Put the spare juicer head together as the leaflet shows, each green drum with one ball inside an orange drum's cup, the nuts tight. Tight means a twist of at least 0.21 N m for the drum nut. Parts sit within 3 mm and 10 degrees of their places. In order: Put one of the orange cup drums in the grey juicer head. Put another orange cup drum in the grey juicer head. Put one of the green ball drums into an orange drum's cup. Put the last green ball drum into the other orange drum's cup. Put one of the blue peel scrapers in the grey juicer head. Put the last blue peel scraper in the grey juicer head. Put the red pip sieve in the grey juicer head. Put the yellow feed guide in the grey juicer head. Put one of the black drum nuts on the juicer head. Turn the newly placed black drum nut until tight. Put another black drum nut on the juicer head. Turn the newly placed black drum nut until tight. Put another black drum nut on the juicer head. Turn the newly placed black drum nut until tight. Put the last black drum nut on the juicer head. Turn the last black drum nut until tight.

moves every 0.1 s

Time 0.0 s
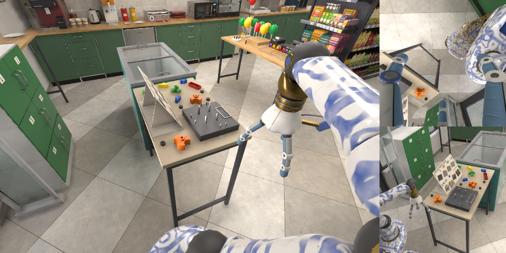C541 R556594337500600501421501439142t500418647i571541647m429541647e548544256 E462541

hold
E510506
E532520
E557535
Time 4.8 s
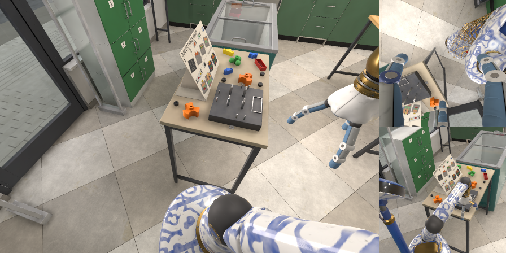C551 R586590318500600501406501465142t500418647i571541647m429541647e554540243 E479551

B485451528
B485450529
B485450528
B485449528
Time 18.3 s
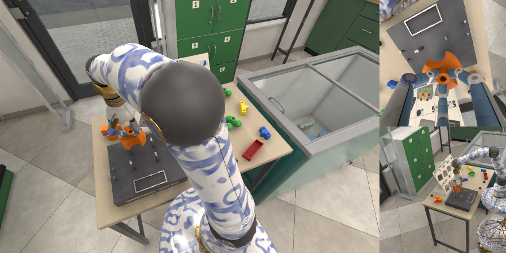C551 R444624344500600500415500552020t500483646i516509646m484510646e497535288 E479551

R478504497500501501500
R488505498
R495505500
R499505500
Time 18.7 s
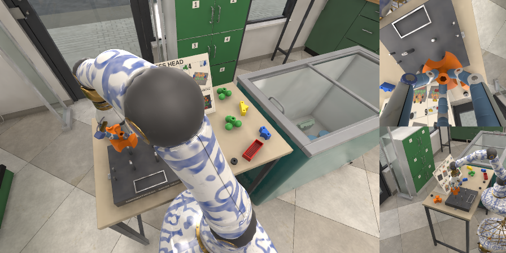C551 R438626343500600500415500553020t500483646i516509646m484510646e492537289 E479551

R500504500
hold
Rm518486488
hold
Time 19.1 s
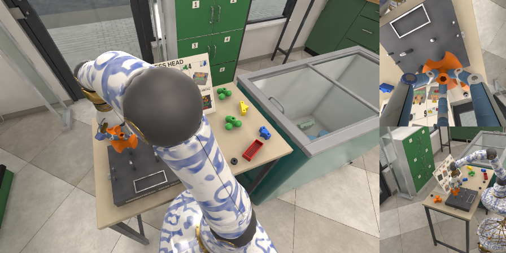C551 R438628344499600500415500553020t500483646i516509646m484509646e492537289 E479551

hold
hold
R500501500
R499504499
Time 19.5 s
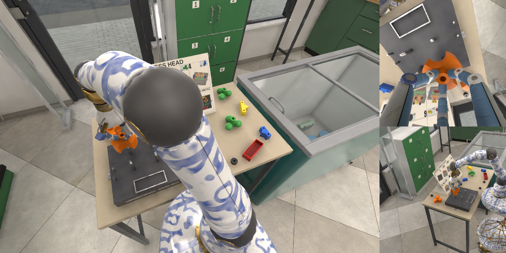C551 R438628344499600500415500553020t500483646i515509646m484509646e492537289 E479551

R499508499
R499510499
R500511500
R500511500
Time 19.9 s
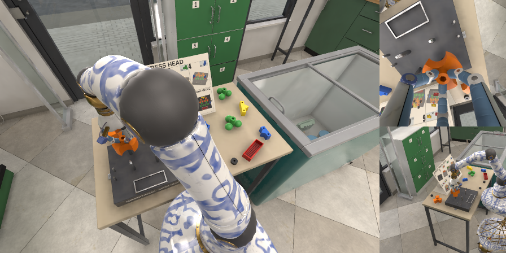C551 R437633343500600500415500553020t500483646i515509646m484509646e491538290 E479551

R500512500
R500513500
R500515500
R500518500
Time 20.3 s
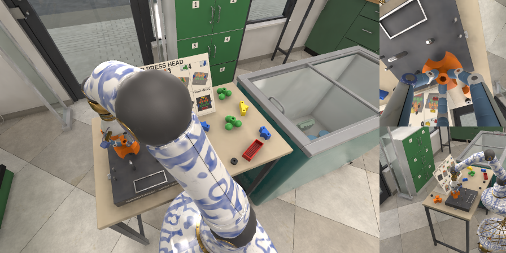C551 R437639343500600500415500553020t500483646i515509646m484509646e489539291 E479551

R500519500
R500518500
R500515500
R500513500
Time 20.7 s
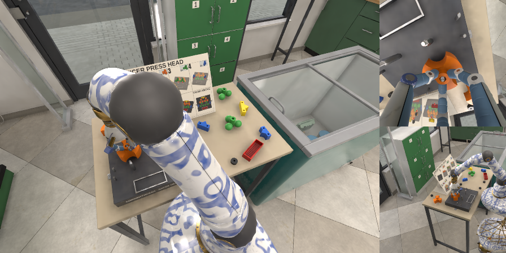C551 R437646343500600500415500553020t500483646i515509646m484509646e486541292 E479551

R500509500
R500505500
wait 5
Rt500508496i490493494m510493495
R500500500t500499500i499500500m501500500
R500499500i501500500m499500500
Rt500499500i501501500m499501500
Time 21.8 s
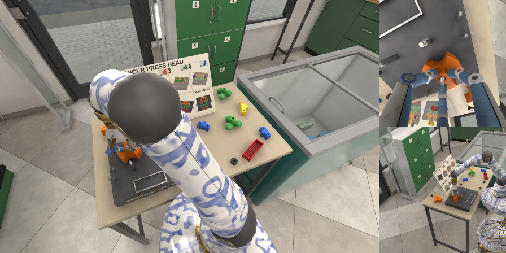C551 R437648343499600500415500553024t500481646i517510646m482510646e485542293 E479551

R500498500t500499500i501501500m498501500
R500496500t500498500i502501500
R499489501t500490500i508504500m492504500
R498483502t500497500i503501500m498501500
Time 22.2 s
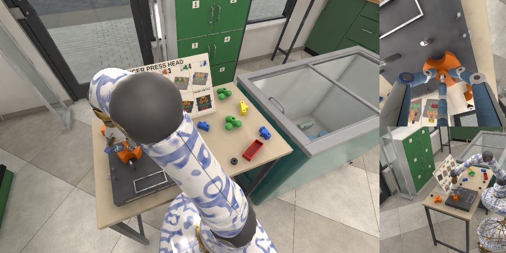C551 R437645344499600500415500553033t500475647i521512646m478512646e486541292 E479551

R495480506t500493500i506503500m494504500
R490481511t500495500i505503500m495503500
R482487519t500494500i505503500
R475494527e476518514
